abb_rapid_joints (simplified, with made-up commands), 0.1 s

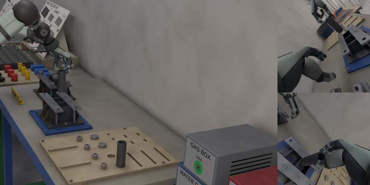R joints 132 15 62 99 68 -2 0, 539 -79 1087, -4 1 -100, 99 -15 -4, 26, tips 12 21 107, 20 60 105, 2 59 104, -8 34 55. L joints 105 24 36 55 -26 -52 -70, 634 105 1020, 7 -34 -94, -19 92 -34, 50, tips 13 -8 104, 20 -71 105, 5 -71 106, -8 -34 55. Torso joints 761. Base. Camera -308 -1729 1645, 58 75 -33, 80 -59 7
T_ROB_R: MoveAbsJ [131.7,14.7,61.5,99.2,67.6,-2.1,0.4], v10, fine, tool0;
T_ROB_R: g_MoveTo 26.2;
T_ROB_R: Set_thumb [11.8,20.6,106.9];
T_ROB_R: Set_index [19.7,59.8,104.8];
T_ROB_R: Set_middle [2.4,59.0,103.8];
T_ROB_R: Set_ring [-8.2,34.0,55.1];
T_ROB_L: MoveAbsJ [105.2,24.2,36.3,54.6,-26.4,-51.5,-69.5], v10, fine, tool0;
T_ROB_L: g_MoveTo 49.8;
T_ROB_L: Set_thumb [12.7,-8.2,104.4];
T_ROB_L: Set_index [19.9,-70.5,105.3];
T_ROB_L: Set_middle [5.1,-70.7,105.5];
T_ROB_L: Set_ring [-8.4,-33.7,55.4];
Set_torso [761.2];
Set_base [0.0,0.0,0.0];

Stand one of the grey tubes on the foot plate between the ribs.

T_ROB_R: MoveAbsJ [128.5,9.3,63.0,95.8,68.0,-1.0,2.5], v300, fine, tool0;
T_ROB_R: g_MoveTo 11.5;
T_ROB_R: Set_thumb [13.1,43.0,101.4];
T_ROB_R: Set_index [18.6,50.7,102.3];
T_ROB_R: Set_middle [3.2,49.4,100.4];
T_ROB_L: MoveAbsJ [105.2,24.2,36.2,54.6,-26.4,-51.4,-69.5], v10, fine, tool0;
T_ROB_L: Set_thumb [12.8,-8.0,104.4];
T_ROB_L: Set_index [19.9,-70.8,105.3];
T_ROB_L: Set_middle [5.1,-70.9,105.5];
T_ROB_L: Set_ring [-8.4,-33.5,54.7];
Set_base [0.2,-0.1,0.0];
